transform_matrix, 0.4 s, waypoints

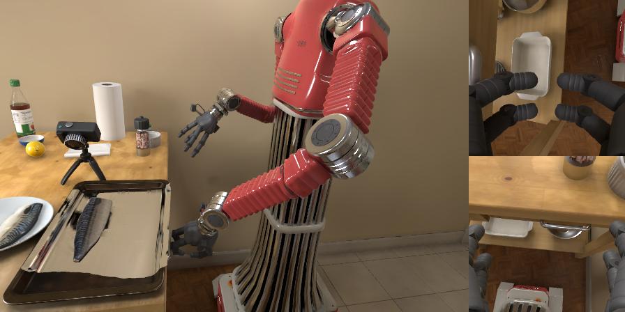R 428 -111 200, 67 7 -74, 12 -99 1, 126, tips 18 -74 147, 18 74 147, -18 74 147, -18 -74 147. L 445 250 -2, 33 -41 -85, -94 -4 -35, 17, tips 18 17 131, 18 -17 131, -18 -17 131, -18 17 131. Camera 483 948 610, -21 -90 -39, -98 20 7
right matrix: 0.735 0.118 0.668 0.428 0.093 -0.993 0.073 -0.111 0.672 0.009 -0.741 0.200; gripper: 0.126; thumb: 0.018 -0.074 0.147; index: 0.018 0.074 0.147; middle: -0.018 0.074 0.147; ring: -0.018 -0.074 0.147
left matrix: -0.108 -0.937 0.332 0.445 -0.911 -0.041 -0.411 0.250 0.399 -0.347 -0.849 -0.002; gripper: 0.017; thumb: 0.018 0.017 0.131; index: 0.018 -0.017 0.131; middle: -0.018 -0.017 0.131; ring: -0.018 0.017 0.131

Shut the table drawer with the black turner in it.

right matrix: 0.736 0.118 0.667 0.429 0.093 -0.993 0.073 -0.111 0.671 0.008 -0.742 0.200; thumb: 0.018 -0.073 0.147; index: 0.018 0.074 0.146; ring: -0.018 -0.073 0.147
left matrix: -0.116 -0.941 0.318 0.461 -0.910 -0.028 -0.414 0.249 0.398 -0.337 -0.853 0.000; thumb: 0.018 0.016 0.131; index: 0.018 -0.016 0.130; middle: -0.018 -0.022 0.132; ring: -0.018 0.016 0.130
